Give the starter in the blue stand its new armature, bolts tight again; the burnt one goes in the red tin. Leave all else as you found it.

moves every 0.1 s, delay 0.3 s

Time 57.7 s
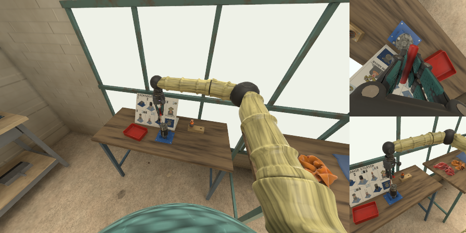C541 R473637423500600500401500488014e580570369

R500500499500537500500
R500499499500522500500
R500499500500510500500
R500499500500503500500
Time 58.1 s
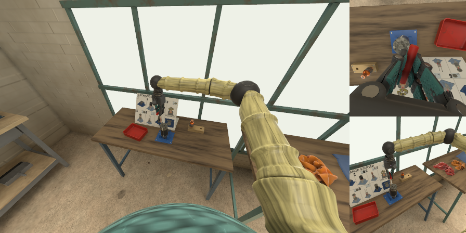C541 R473637423500600500419500559014e580569369

R500500500500501500500
hold
hold
hold
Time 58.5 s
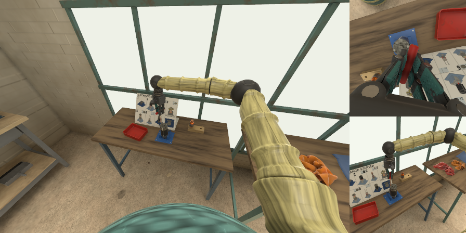C541 R474637423500600500428500570014e580568368

hold
R499499499
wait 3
R498501497
R497503495
R497505495
R497505496
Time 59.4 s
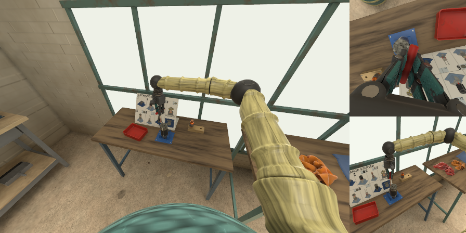C541 R473637423500600500428500570014e580568369

R498504498e499506501
R499503499
R500503500
R500503500
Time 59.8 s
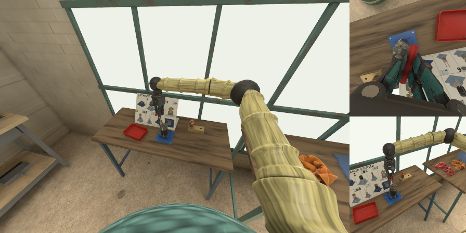C541 R472639421500600500428500570014e580568369

R500504500
R500504499
hold
hold
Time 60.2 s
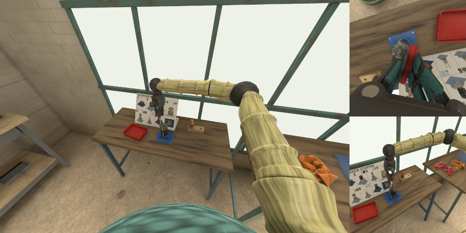C541 R472641421500600500428500570014e580570369

R499500500
hold
R500500500500496500500
R500500499500479500500e501502500
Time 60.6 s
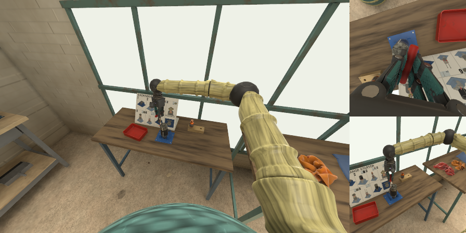C541 R472642421500600500428500570014e580570369

R500500499500460500500e502506500
R499500499500450500500
R499500499499449500500e501505500
R499500499499449500500
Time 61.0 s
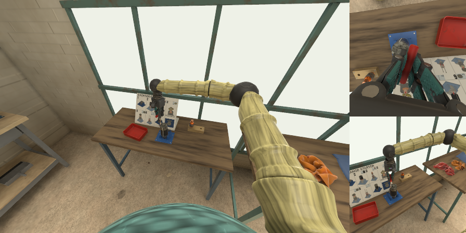C541 R472642421500600501415500553014e580570369

R499500499499449500500e501505500
R499500499499449500500
R499500499499449501500e501504500
R499500498499448501500e502507500
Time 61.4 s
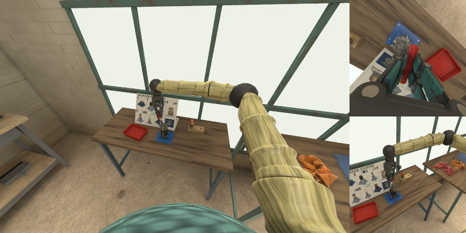C541 R472642421500600500402500479014e580572369

R500500498500449500500e502506500
R500500498500449500500
R500500499499449500500e501504500
R500500499499449500500
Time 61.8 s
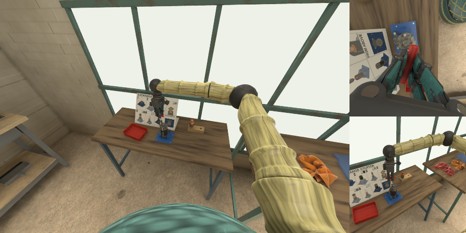C541 R472642421500600500445500416014e580574369

R500500499499449500500e501505500
R500500499499449500500
R500500499499449500500e501505500
R500500499499448500500
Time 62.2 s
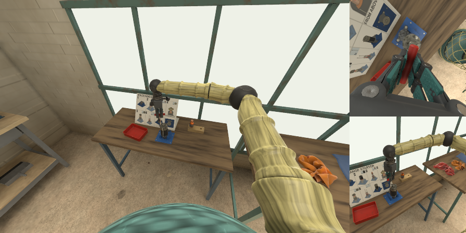C541 R472642421500600500519500402014e580575369

R500500499499448500500e503503499
R500500499499449500500e503505499
R500500499499449500500e501506500
R500500500499449500500
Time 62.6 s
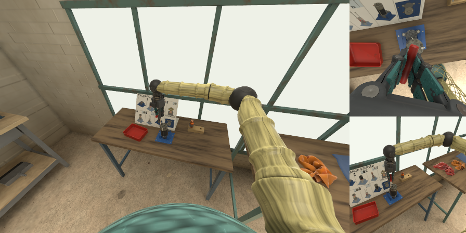C541 R472643421500600501582500443014e580576369

R500500500499449500500e500501500
R500500500499449500500e500503500
R500500500499449500500e501506500
R500499500499451500500
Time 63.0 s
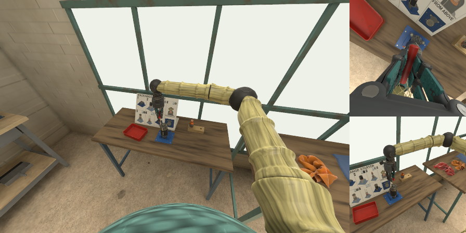C541 R473642421500600501599500516014e581577369

R500496500499468500500
R500492499499492500500e500500500
R500492499499514500500e500500500
R500496499500530500500e500499500
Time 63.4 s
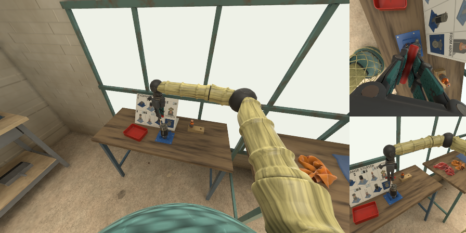C541 R473643421500600501563500577014e581578369

R500498499500541500500e500498500
R499499499500547500500
R499499500500550500500e499495500
R499499499500552500500e500499500
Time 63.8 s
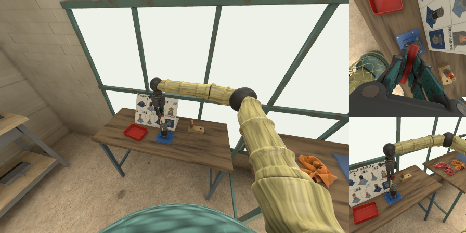C541 R473640421500600500582500557014e581577369

R500500499500552500500e500499500
R500499500500551500500e500499500
R499499499500551499500
R499500499500551499500e498496500
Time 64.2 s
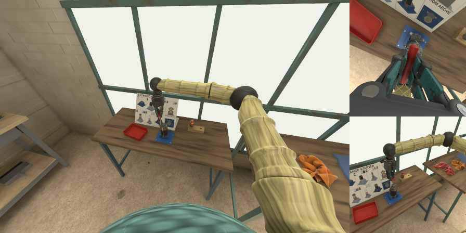C541 R473640421500600500599500485014e581575369

R499500500500552500500e500500500
R500500500500552500500e500499500
R500499500500552500500e499496500
R499500500500552500500e499498500
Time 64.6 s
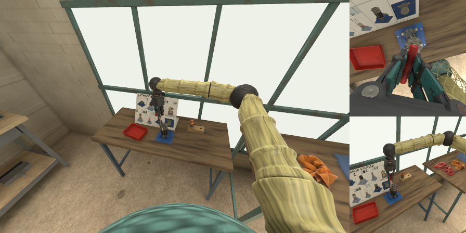C541 R472639421500600500561500421014e581573369

R498499500501551500500e499496500
R499499500500551500500e499496500
R500500500500552500500e499497500
R500500500500552500500e499497500
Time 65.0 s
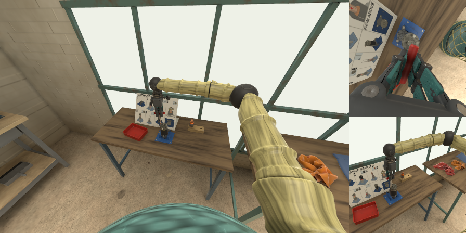C541 R472639421500600500487500401014e580573369

R499499500500551500500e499497500
R499499500500552500500
R500500500500552500500e499496500
R501499500500551500500e500498500
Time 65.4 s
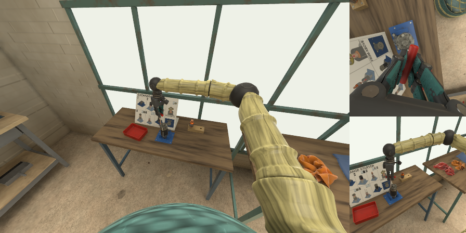C541 R472639421500600500421500438014e580571369

R501500500500551500500e500498500
R500500501500552500500e501496499
R500500500500552500500e499497500
R500499500500551500500
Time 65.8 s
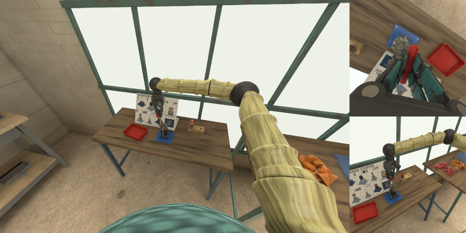C541 R472639421500600500401500511014e580570369

R500499500500552500500e500493499
R500499499500551500500e499496500
R500502499500534500500
R500503500500513500500
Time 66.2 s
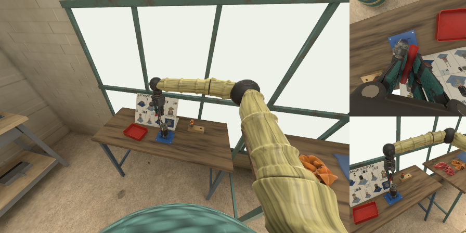C541 R472639421500600500437500578014e579568368

R500505500
R500505500
R500504499500500500500
hold
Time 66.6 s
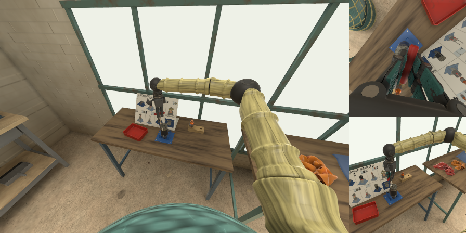C541 R473641421500600500473500596014e579567368

hold
R499500499500479500500e499505501
R499500500500458500500e500508501
R499500500499451500500
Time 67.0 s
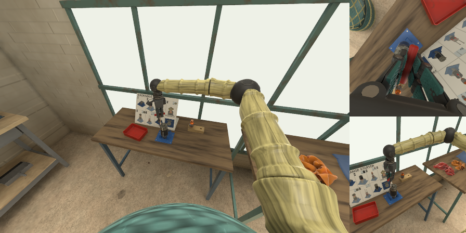C541 R472642421500600500473500596014e579567369

R499500499499450500500e501505500
R499500499500449500500
R499500499500449500500e501504500
R499500499500448500500e500508501
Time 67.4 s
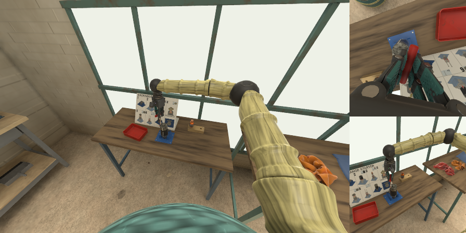C541 R472642421500600500424500565014e579569369

R499500499500448500500
R499500499499448500500e501505500
R499500499499448500500
R499500499499448500500e501506500
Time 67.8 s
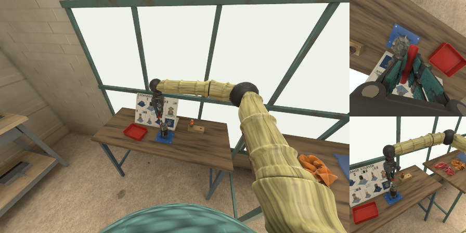C541 R472642421500600501400500493014e580571369

R499500498500449500500
R500500498500450501500e503505500
R500500499499450501500e502505500
R500500499499450500500e501504500
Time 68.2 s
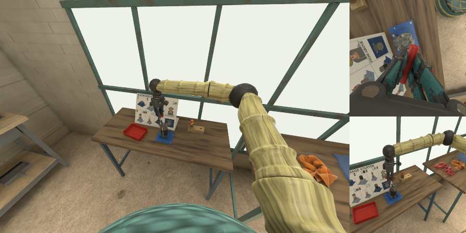C541 R472642421501600500434501425014e579572369

R500500499499450500500e501504500
R500500499499450500500e501504500
R500500499499450500500e501505500
R500500499499450500500
